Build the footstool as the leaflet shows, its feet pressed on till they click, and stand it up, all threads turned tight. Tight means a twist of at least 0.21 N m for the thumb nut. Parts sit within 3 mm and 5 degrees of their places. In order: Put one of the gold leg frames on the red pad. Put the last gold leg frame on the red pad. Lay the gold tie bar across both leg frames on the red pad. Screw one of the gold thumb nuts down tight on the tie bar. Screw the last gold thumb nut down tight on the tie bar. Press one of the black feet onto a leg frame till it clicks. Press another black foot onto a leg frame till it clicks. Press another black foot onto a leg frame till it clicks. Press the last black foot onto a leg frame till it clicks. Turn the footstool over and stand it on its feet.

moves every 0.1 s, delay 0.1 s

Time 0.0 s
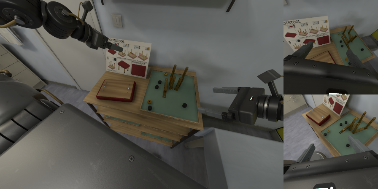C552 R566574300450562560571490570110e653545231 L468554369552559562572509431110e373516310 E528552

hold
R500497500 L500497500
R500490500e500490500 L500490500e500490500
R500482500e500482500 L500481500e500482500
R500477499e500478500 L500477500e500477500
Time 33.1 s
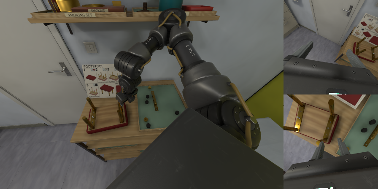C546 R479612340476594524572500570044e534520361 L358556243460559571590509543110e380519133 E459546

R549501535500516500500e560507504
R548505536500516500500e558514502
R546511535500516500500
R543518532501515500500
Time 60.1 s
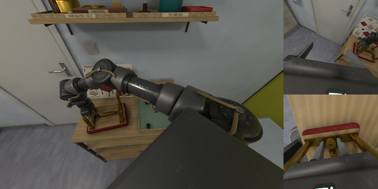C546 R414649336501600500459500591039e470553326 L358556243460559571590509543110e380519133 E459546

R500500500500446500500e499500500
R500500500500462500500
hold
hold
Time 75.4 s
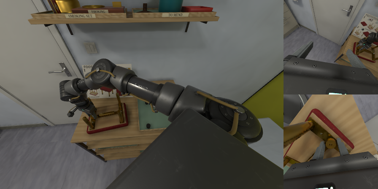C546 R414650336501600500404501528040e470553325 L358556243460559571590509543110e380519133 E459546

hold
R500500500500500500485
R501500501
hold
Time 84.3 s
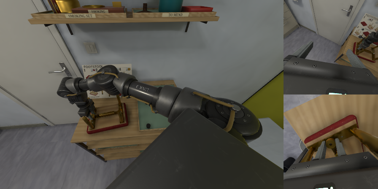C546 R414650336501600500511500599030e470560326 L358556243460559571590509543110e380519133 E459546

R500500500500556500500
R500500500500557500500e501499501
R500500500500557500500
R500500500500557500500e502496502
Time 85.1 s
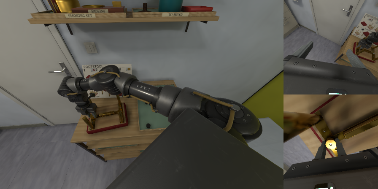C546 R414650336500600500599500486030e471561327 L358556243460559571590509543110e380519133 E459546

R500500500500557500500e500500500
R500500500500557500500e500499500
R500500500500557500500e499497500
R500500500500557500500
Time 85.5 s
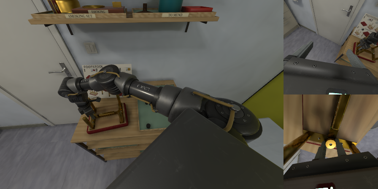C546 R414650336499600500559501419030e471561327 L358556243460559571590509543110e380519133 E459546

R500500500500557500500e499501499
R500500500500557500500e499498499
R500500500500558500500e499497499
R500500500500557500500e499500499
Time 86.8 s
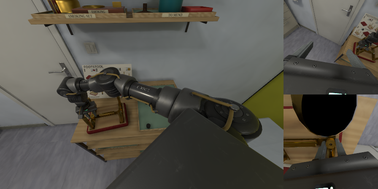C546 R414650336500600501410501457030e471563326 L358556243460559571590509543110e380519133 E459546

hold
hold
R501500500500499500500
R500500500500482500500
R500500501500461500500
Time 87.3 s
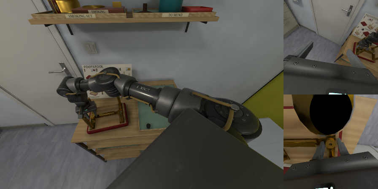C546 R414650336500600501410501456040e471563326 L358556243460559571590509543110e380519133 E459546

R500500500500447500500
R501500500500443500500
R500500500500443500500
R500500500500443500500e499487501
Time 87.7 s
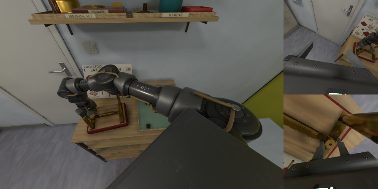C546 R414650336500600501454501411040e471560327 L358556243460559571590509543110e380519133 E459546

R500500500500443500500
R501499500500443500500
R500499500500443500500e499494500
R500499500500444500500
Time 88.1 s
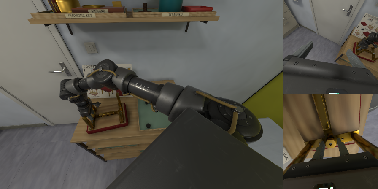C546 R414650336500600500533501406040e471554327 L358556243460559571590509543110e380519133 E459546

R500500500500444500500e499500500
R501500500500443500500e501501501
R500500500500443500500e500502500
R500499500500443500500e500500499
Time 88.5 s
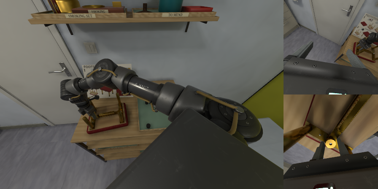C546 R414650336500600500591500458040e471554327 L358556243460559571590509543110e380519133 E459546

R500500500500443500500e499500499
R501500500500443500500e500500500
R500500500500443500500e499499499
R500499500500443500500e499499499
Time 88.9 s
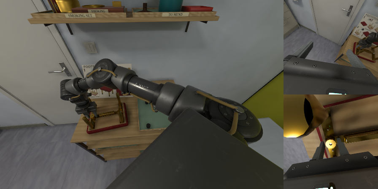C546 R414650336500600500593500536040e470554327 L358556243460559571590509543110e380519133 E459546

R500500500500443500500e499501499
R500500500500443500500e499501499
R501501499500443500500e501501499
R501500500499443500500e500500499
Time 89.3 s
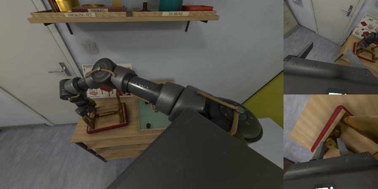C546 R414649336500600500538500592040e470553326 L358555243460559571590509543110e381519133 E459546

R500500500499443500500e499500499
R500500500500443500500e499501499
R500499500500443501500e500499502
R501499501500443500500e500499500
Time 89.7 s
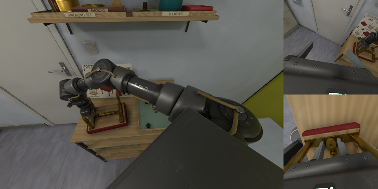C546 R414649335501600500460501592040e470553326 L358556243460559571590509543110e380519133 E459546

R501500500500443500500
R500499500500444500500
R500499500500461500500
R500500500500482500500
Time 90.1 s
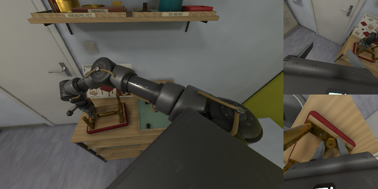C546 R414649336501600500407501536040e470551326 L358556243460559571590509543110e380519133 E459546

hold
R500500501500500500484
hold
hold
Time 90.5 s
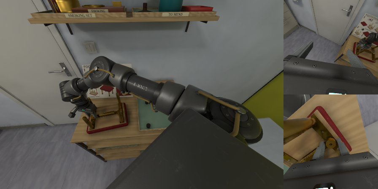C546 R414649336501600501402501520040e469550325 L358556243460559571590509543110e380519133 E459546

hold
hold
hold
R500500499500502500491
R500500499500519500500
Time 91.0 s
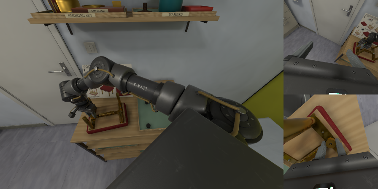C546 R414649336501600501402501520031e469550325 L358556243460559571590509543110e380519133 E459546

R500500499500540500500
R500500499500553500500
R500500499500557501500
R500500499500557501500
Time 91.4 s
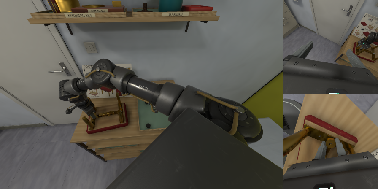C546 R414649336501600500427501569031e470553325 L358556243460559571590509543110e380519133 E459546

R500500499500557501500
R501500500500491500500
hold
hold
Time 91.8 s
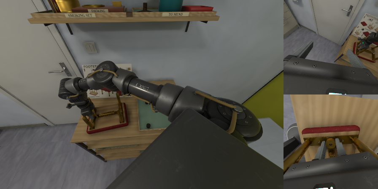C546 R414649335500600500448500585031e471556327 L358556243460559571590509543110e380519133 E459546

hold
hold
hold
hold
R501500500500501499500
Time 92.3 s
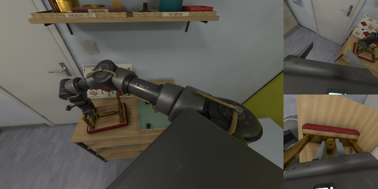C546 R414649336500600500444500583030e471555327 L358556243460559571590509543110e381519133 E459546

R501500501500506499500
R501500500500510500500
R501500500500509500500
hold
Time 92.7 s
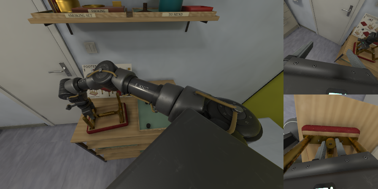C546 R414649336501600500451500587030e470556326 L358556243460559571590509543110e381519133 E459546

hold
R501500500500506500500
R501500500500511500500
R501500500500514500500
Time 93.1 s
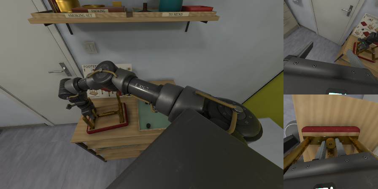C546 R414649336501600500457500590030e471556326 L358556243460559571590509543110e381519133 E459546

R501500500500514500500
R501500500500510500500
hold
hold
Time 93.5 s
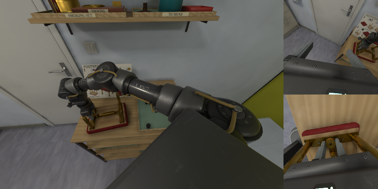C546 R414649336500600500470500595030e471557327 L358556243460559571590509543110e380519133 E459546

R501500500500501500511
hold
hold
hold
R500498500500502500500
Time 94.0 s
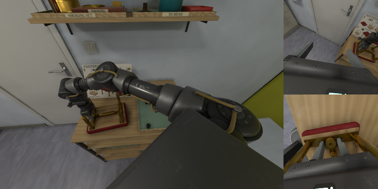C546 R414649336501600500471500596041e471557327 L358556243460559571590509543110e380519133 E459546

R500491500500508500500
R499481500500515500500
R499468500500519500500
R500460500500520500500e503472506
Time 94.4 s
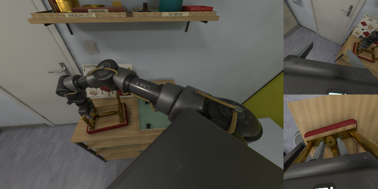C546 R414644336501600500485500599041e471555327 L358556243460559571590509543110e381519133 E459546

R501461500500520500500e504469504
R501468500500521500500e503474502
R501481500499530500500e502483500
R500493500499540500500e501492500
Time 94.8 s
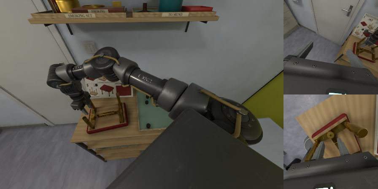C546 R414630336500600500515500599041e472545329 L358556243460559571590509543110e380519133 E459546

R500500500500545499500e499500499
R500500500500543500500e500500500
R500500500500528500500
R501500500500512500500
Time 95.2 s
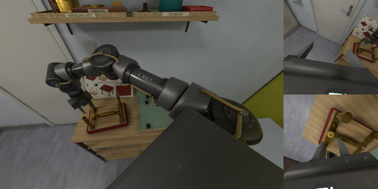C546 R414629336500600499568500574041e473542329 L358556243460559571590509543110e381519133 E459546

hold
hold
hold
R505501502500500500500
R512502503500501500511
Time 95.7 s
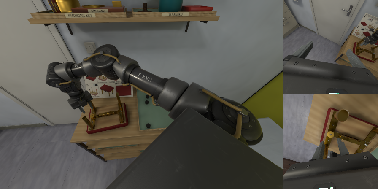C546 R414629336500600499571500571041e473543329 L358556243460559571590509543110e380519133 E459546

R523503505500502500500
R533504508500502500500
R544506511500503500500
R551507513500503500500e545497539
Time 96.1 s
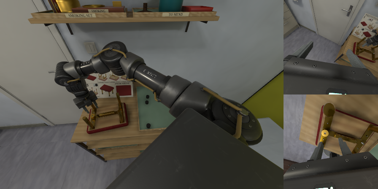C546 R423631338500600500572500569052e481542339 L358556243460559571590509543110e381519133 E459546

R555508514499504500500e545491534
R554507515499504500500e546490530
R553506518500504500500
R551505522500504500500
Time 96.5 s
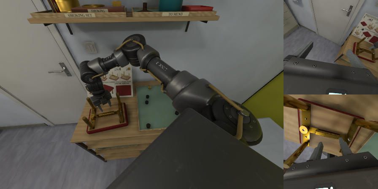C546 R444634343500600500576500565052e499539353 L358556243460559571590509543110e380519133 E459546

R549503529500504499500
R547501534500504499500
R547500536500504499500
R546500537500504500500
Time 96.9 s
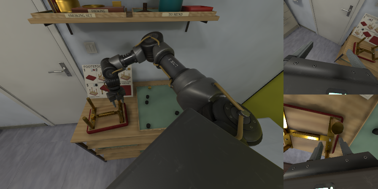C546 R464635354500600500579500561052e518540362 L358556243460559571590509543110e380519133 E459546

R544500537500503500500
R545500537500503500500
R545500537500504500500
R545500537500504500500
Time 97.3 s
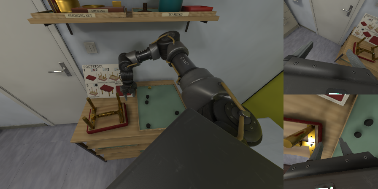C546 R482635370500600500582500557052e537540367 L358556243460559571590509543110e380519133 E459546

R544500538500504500500
R543502539500504500500
R539504541500504500500
R534507543501504500500
